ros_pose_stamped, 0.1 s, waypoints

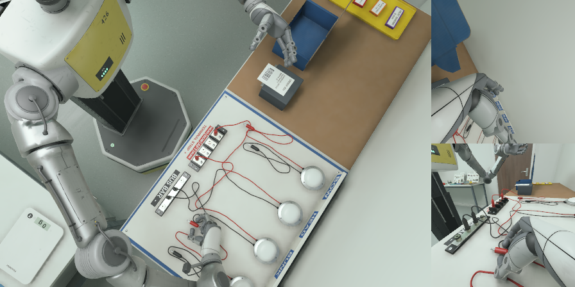R 545 -341 4, -61 4 -79, 7 100 0, 11, tips 16 31 122, 18 70 123, 6 47 80, -11 44 72. L 546 188 329, 30 -95 9, -90 -25 35, 104, tips 9 10 133, 25 -112 135, 6 -113 135, -11 -113 131. Base. Camera 568 -260 1093, -7 19 -98, 90 43 2
right_pose: {position: {x: 0.5452, y: -0.3414, z: 0.0039}, orientation: {x: -0.033, y: -0.946, z: -0.009, w: 0.323}}
right_gripper: {position: 0.0113}
right_thumb: {thumb_x: 0.0165, thumb_y: 0.0309, thumb_z: 0.1216}
right_index: {index_x: 0.0182, index_y: 0.0696, index_z: 0.1233}
right_middle: {middle_x: 0.0065, middle_y: 0.0471, middle_z: 0.0804}
right_ring: {ring_x: -0.0107, ring_y: 0.0439, ring_z: 0.0718}
left_pose: {position: {x: 0.5457, y: 0.1876, z: 0.3288}, orientation: {x: 0.606, y: -0.295, z: 0.510, w: 0.535}}
left_gripper: {position: 0.1037}
left_thumb: {thumb_x: 0.0088, thumb_y: 0.0099, thumb_z: 0.1331}
left_index: {index_x: 0.0249, index_y: -0.1125, index_z: 0.1348}
left_middle: {middle_x: 0.0065, middle_y: -0.1125, middle_z: 0.1353}
left_ring: {ring_x: -0.0114, ring_y: -0.1132, ring_z: 0.1313}
base: {forward: 0.0000, left: 0.0000, turn_left: 0.000}

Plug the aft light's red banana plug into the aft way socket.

right_pose: {position: {x: 0.5449, y: -0.3412, z: 0.0019}, orientation: {x: -0.031, y: -0.946, z: -0.013, w: 0.323}}
right_gripper: {position: 0.0007}
right_thumb: {thumb_x: 0.0179, thumb_y: 0.0385, thumb_z: 0.1221}
right_index: {index_x: 0.0194, index_y: 0.0620, index_z: 0.1239}
right_middle: {middle_x: 0.0064, middle_y: 0.0472, middle_z: 0.0804}
right_ring: {ring_x: -0.0107, ring_y: 0.0439, ring_z: 0.0719}
left_pose: {position: {x: 0.5462, y: 0.1873, z: 0.3288}, orientation: {x: 0.606, y: -0.295, z: 0.510, w: 0.534}}
base: {forward: 0.0000, left: 0.0001, turn_left: 0.000}
